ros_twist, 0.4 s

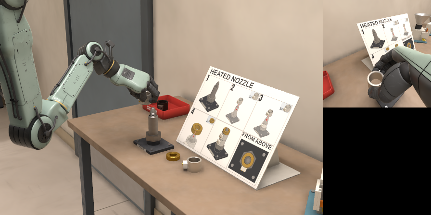R 601 25 1024, 55 19 -81, 32 -95 -1, 38, tips 19 27 148, 31 84 150, 8 85 150, -13 51 68. Camera -535 -1095 1561, 69 63 -34, 67 -74 -1

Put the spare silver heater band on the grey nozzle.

twist: {linear: {x: -0.033, y: -0.076, z: 0.034}, angular: {x: -0.01, y: -0.01, z: -0.73}}
gripper: {position: 0.024}
thumb: {thumb_x: 0.000, thumb_y: 0.000, thumb_z: 0.000}
index: {index_x: 0.000, index_y: 0.000, index_z: 0.000}
middle: {middle_x: 0.000, middle_y: 0.000, middle_z: 0.000}
ring: {ring_x: 0.000, ring_y: 0.000, ring_z: 0.000}
